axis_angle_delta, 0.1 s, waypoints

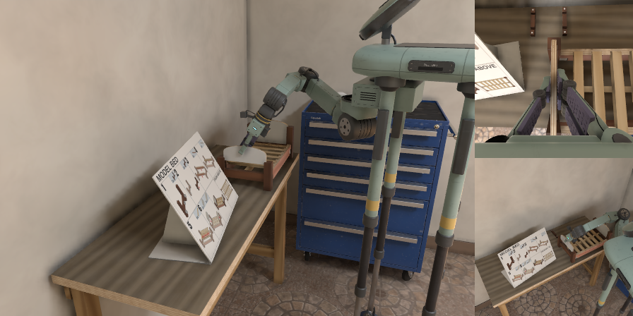R 603 225 160, 49 14 -86, 22 -97 -3, 8. Base. Camera -152 1391 660, 52 -77 -36, -83 -55 -2

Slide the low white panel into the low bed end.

position: 0.0 0.2 -1.8; rotation: -0.96 -0.27 -0.01 1.4; gripper: 0.0
base: 0.0 -0.1 0.0
